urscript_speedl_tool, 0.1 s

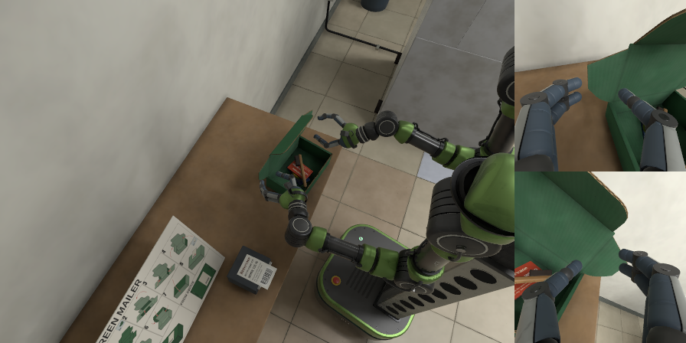R 221 1041 753, -84 24 48, 23 -64 73, 53, tips 0 -35 145, 12 34 147, -12 35 147. L 36 1066 548, -59 30 75, 79 2 61, 52, tips 0 35 146, 12 -34 146, -12 -35 147. Base. Camera 2043, -1 88 48, 100 1 0

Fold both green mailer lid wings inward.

speedl(in_tool([-0.072, 0.073, 0.050, 0.26, -0.04, 1.18]), a=5) # right
rq_move(149) # right
set_thumb([0.000, 0.000, 0.000]) # right
set_index([0.000, 0.000, 0.000]) # right
set_middle([0.000, 0.000, 0.000]) # right
speedl(in_tool([0.000, 0.000, 0.000, 0.00, 0.00, 0.00]), a=5) # left
rq_move(149) # left
set_thumb([0.000, 0.000, 0.000]) # left
set_index([0.000, 0.000, 0.000]) # left
set_middle([0.000, 0.000, 0.000]) # left
set_base([0.000, 0.000, 0.00])
